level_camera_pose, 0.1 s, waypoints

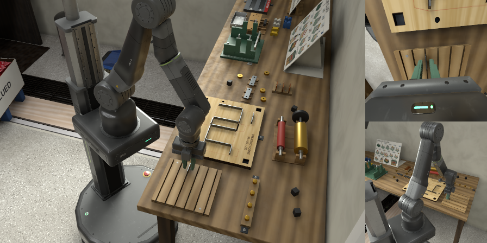R 24 1016 862, 0 100 0, 95 0 -30, 18. Base. Camera 1039, 0 68 73, 100 0 0
R506754466500600500595500470018 B500500500

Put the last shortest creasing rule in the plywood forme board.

R506755466500600500595500470018
